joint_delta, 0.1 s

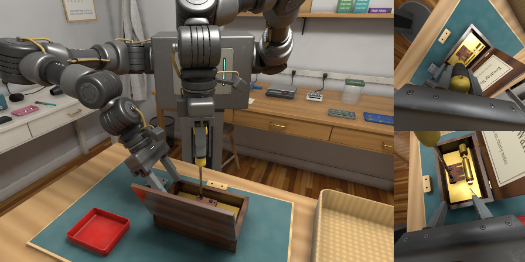R joints 102 35 -106 115 -43 -2 101, 525 -85 82, 21 54 -82, 93 -36 0, 59. L joints 128 -8 -122 75 -64 46 -91, 544 -9 210, 0 1 -100, 100 9 0, 33. Torso joints 680. Camera 1002 -7 488, -88 -2 -47, -1 100 -1

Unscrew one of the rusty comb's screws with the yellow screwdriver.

R497497498497500498498501 L471509548478433469769468
